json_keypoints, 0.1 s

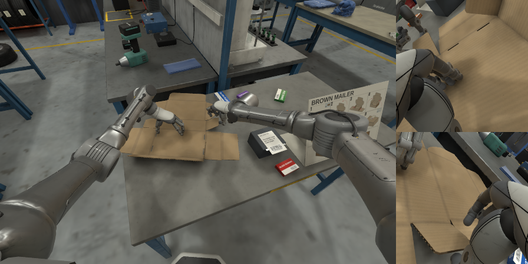R 788 -49 40, 14 12 -98, 62 76 18, 29, tips 15 20 122, 16 82 124, 7 47 80, -11 44 72. L 705 182 16, -4 -5 -100, -5 100 -4, 104, tips 9 11 132, 25 -112 135, 7 -113 135, -11 -113 131. Base. Head 3 49. Camera 131 3 698, 65 4 -76, 6 -100 0
{"right": {"points": [770.9, -62.5, 157.6, 772.5, -67.1, 35.3, 802.5, -30.0, 43.9], "thumb": [14.7, 19.9, 122.1], "index": [16.4, 81.9, 123.6], "middle": [6.5, 47.4, 80.5], "ring": [-10.6, 43.6, 71.8]}, "left": {"points": [709.4, 187.8, 135.6, 702.0, 244.0, 13.0, 708.3, 120.6, 18.5], "thumb": [8.7, 10.6, 132.2], "index": [24.9, -112.4, 134.9], "middle": [6.6, -113.5, 135.2], "ring": [-11.4, -113.3, 131.3]}, "base": [0.0, 0.0, 0.000], "head": [0.059, 0.858]}

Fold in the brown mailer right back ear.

{"right": {"points": [772.2, -41.1, 174.1, 773.6, -45.7, 51.8, 804.4, -9.4, 60.4], "thumb": [14.3, 20.5, 121.9], "index": [15.8, 81.3, 123.1], "ring": [-11.4, 43.5, 71.6]}, "left": {"points": [707.9, 188.9, 122.3, 698.7, 241.6, 1.1, 703.7, 129.4, 4.0], "thumb": [9.7, 5.8, 133.5], "index": [24.9, -112.5, 134.8], "middle": [8.4, -96.7, 137.2], "ring": [-11.4, -113.2, 131.3]}}
